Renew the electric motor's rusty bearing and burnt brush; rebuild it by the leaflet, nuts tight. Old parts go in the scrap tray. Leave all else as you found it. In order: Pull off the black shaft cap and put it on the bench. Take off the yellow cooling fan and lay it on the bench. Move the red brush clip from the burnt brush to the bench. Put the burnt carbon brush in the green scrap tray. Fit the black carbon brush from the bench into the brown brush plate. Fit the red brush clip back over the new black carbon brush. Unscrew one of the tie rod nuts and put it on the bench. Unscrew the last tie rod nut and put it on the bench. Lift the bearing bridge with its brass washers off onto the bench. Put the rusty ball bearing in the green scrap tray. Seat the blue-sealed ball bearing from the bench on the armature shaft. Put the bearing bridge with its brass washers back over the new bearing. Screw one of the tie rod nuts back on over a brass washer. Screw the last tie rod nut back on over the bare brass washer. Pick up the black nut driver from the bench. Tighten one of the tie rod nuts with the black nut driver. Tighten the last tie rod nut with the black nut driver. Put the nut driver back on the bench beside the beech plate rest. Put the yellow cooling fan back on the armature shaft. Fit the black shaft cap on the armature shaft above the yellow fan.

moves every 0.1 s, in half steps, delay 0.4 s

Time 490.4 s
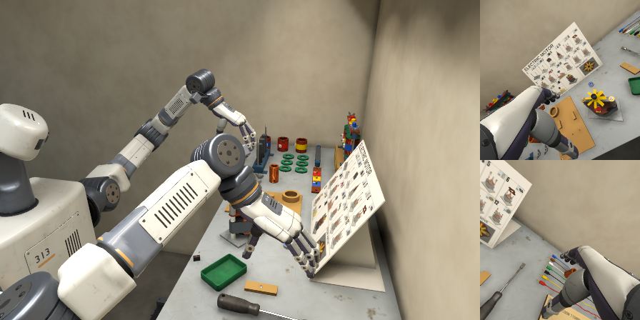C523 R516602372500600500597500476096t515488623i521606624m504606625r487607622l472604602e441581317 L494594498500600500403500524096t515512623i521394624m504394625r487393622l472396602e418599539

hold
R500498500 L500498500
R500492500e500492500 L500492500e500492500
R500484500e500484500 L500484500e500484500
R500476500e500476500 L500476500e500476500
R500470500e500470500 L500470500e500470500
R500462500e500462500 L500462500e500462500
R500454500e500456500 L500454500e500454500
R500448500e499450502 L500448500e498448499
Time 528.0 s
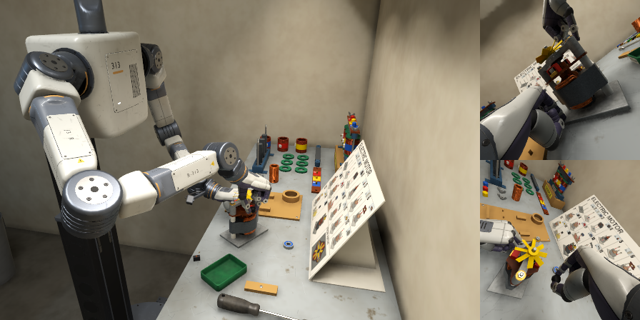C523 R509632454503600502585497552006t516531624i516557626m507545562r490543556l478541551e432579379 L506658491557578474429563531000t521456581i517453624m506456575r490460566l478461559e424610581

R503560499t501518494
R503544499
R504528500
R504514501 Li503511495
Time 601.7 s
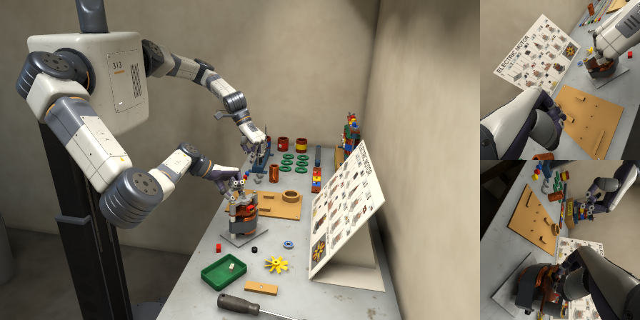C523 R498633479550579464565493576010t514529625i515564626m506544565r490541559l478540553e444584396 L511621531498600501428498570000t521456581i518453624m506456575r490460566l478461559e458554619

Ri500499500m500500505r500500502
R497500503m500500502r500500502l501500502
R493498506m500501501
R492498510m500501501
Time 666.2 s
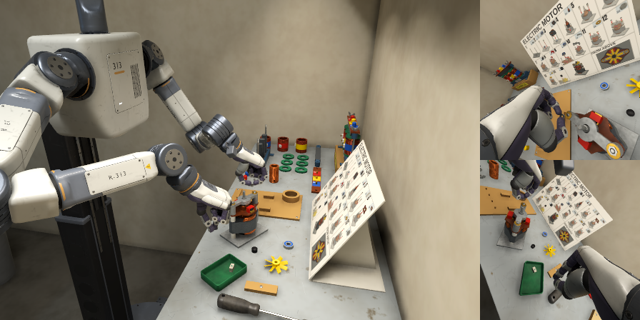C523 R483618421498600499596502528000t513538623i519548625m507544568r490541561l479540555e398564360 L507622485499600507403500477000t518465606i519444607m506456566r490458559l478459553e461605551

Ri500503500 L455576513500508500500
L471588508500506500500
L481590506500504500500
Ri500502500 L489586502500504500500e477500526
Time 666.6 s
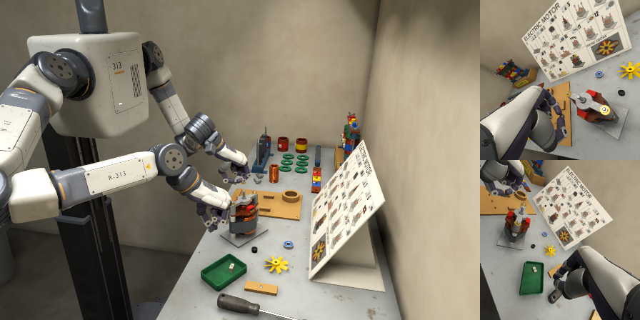C523 R483618421498600499596502528000t513538623i519548625m507544568r490541561l479540555e398564360 L492625489499600507401500483000t518465606i519444607m506456566r490458559l478459554e447612556

L493578502500504500500e485498522
L496568500t500496498i500503498e490500515
L497560501i500504498m500500499r500500499
L500550500500502500500t500497499i500503499
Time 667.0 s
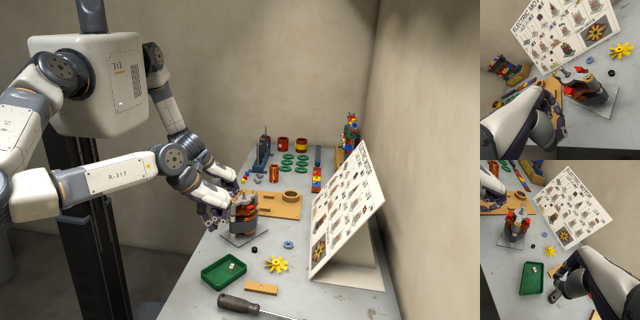C523 R483618421498600499596502528000t513538623i519548625m507544568r490541561l479540555e398564360 L486643490499600507401500487000t518465606i519444607m506456567r490458559l479459553e439613563

L500542500
L500530500
L500520500m500500501r500500501
L500510500
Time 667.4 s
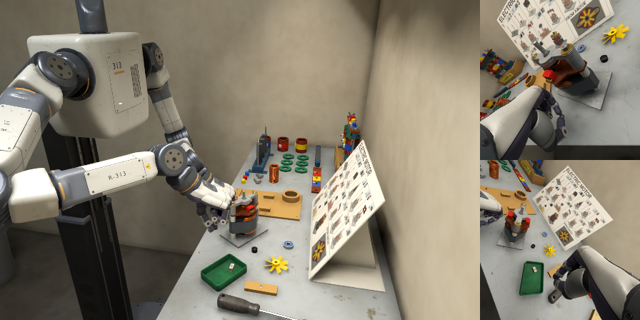C523 R483618421498600499596502528000t513538623i519548625m507544568r490541561l479540555e398564360 L486657490499600507401500489000t518465606i519444607m506456566r490458559l479459553e437613564

Ri500503500 L500506500
Ri500503500
hold
hold
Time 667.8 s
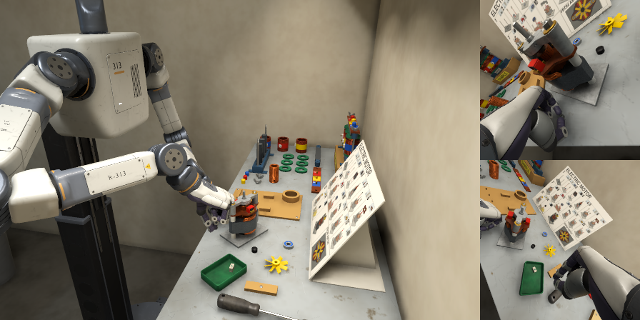C523 R483618421498600499596502528000t513538623i519548625m507544568r490541561l479540555e398564360 L486663490499600508401500489000t518465607i519445607m506456566r490458559l479459553e436613564

Ri500502500 Lt500498499i500501499
Lt500499500i500501500
Lt500502500i500498500
Lt500505501i499496500
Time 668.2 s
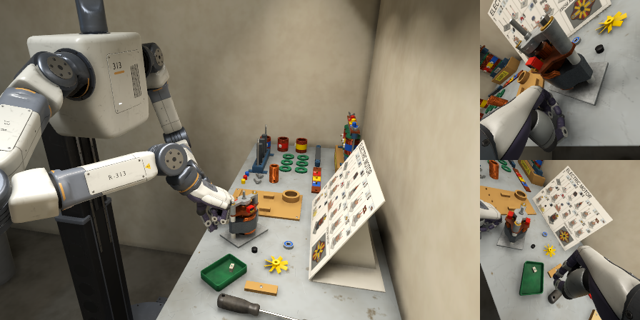C523 R483618421498600499596502528000t513538623i519548625m507544568r490541561l479540555e398564360 L486663490499600507401500489000t517465607i519444608m506456566r490458559l479459553e436613565

Lt500508502i499492500m500500502r500501501l500500501
Lt500505500i499493500r500502503l500502502
Lt500502499m500500502r500502503l500502503
Lm500500505r500502503l501502503
L500492500t500498499i500502500m500500506r500500504l500500504
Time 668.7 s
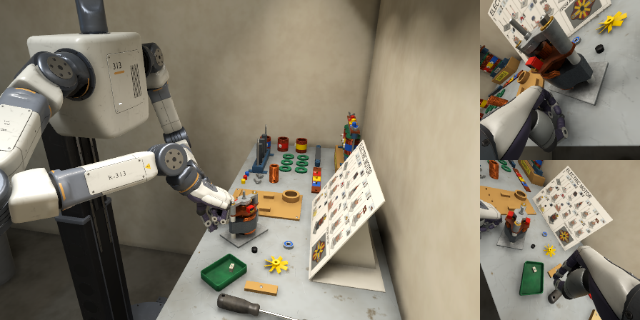C523 R483618421498600499596502528000t513538623i519548625m507544568r490541561l479540555e398564360 L486663490499600507401500489004t517468607i518442608m506456567r490458559l479459553e436613565

Ri500503500 L500480500t501495499i501504499m500500502r500499501l500499501
Ri500503500 L500460500498506499500t500499500i500501500m500500502r500499502l500499502
L501440498498516499500
L501420498500530500500t500501500e534484528
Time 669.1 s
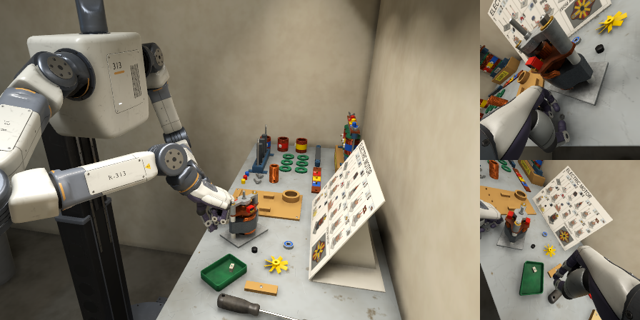C523 R483618421498600499596502528000t513538623i519548625m507544568r490541561l479540555e398564360 L486663490499600507401500489010t517471607i518436608m506456571r490461563l479462557e436613565

Ri500502500 L501402498502544501500e549476536
L501390496502554501500e557470541
L502386494499562502500e562464539
L504388491499566502500e570460535
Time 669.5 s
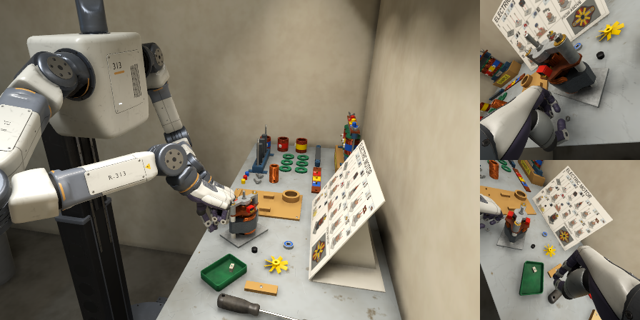C523 R483618421498600499596502528000t513538623i519548625m507544568r490541561l479540555e398564360 L486653490500600507400501497007t518469606i518437608m506457574r490460565l479461559e439612568

L502394488500568500500e574454530
L504402484500568500500e574452524
L506408483499570502500
L509418478499568502500
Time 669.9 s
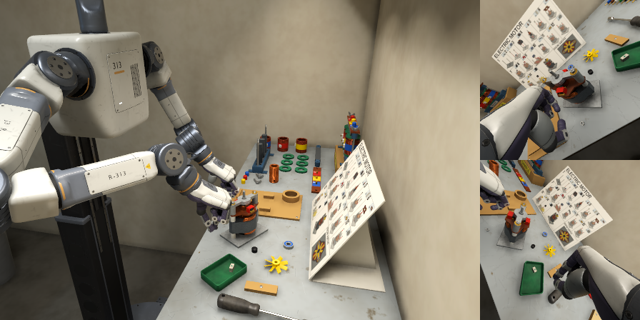C523 R483618421498600499596502528000t513538623i519548625m507544568r490541561l479540555e398564360 L486631489503600507406500535007t518469606i518437608m506457574r490460566l479461559e452605575

L511428470499568502500
L512446464499568502500
Ri500503500 L516464459499568502500
Ri500503500 L515486454499568502500
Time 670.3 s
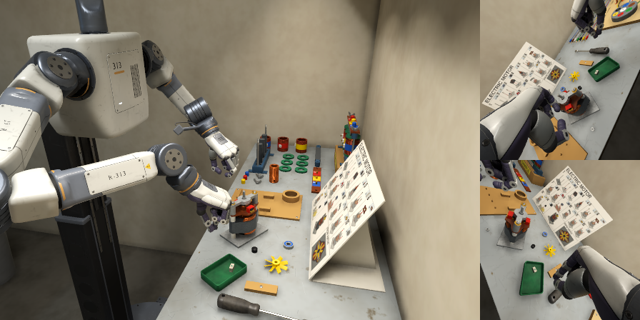C523 R483618421498600499596502528000t513538623i519548625m507544568r490541561l479540555e398564360 L487611486506600505434500575007t518469606i518437608m506457574r490460566l479461559e467594579

L517504451499568502500
L516524453498568499500
Ri500502500 L515542454498564499500
L512560464500556500500
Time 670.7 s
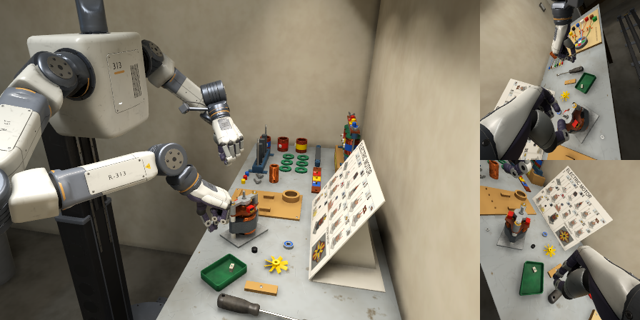C523 R483618421498600499596502528000t513538623i519548625m507544568r490541561l479540555e398564360 L490601479507600502476500597007t518469606i518437608m506457574r490460566l479461559e478586575

L510572474500548500500
L506578485498538499500
L503570493498528499500
L501554496500520500500
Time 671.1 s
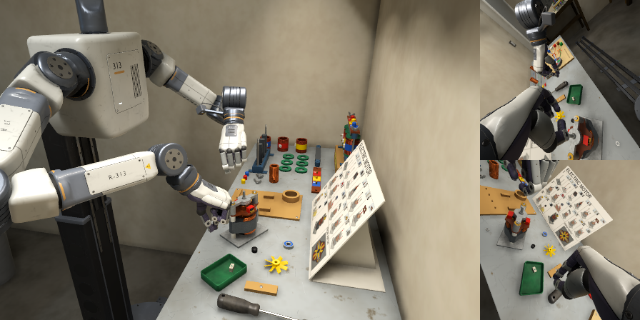C523 R483618421498600499596502528000t513538623i519548625m507544568r490541561l479540555e398564360 L493607469507600499522500598007t518469606i518437608m506457574r490460566l479461559e483584567

L499538497
L500526500
hold
hold
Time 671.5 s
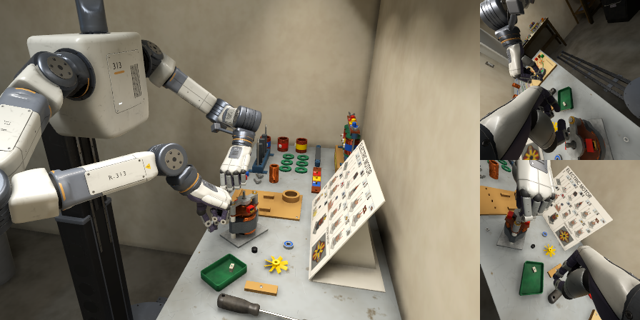C523 R483618421498600499596502528000t513538623i519548625m507544568r490541561l479540555e398564360 L494622466506600497545500589007t518469606i518437608m506457574r490460566l479461559e481587564

hold
Ri500503500
Ri500503500 L500500500
L500506500
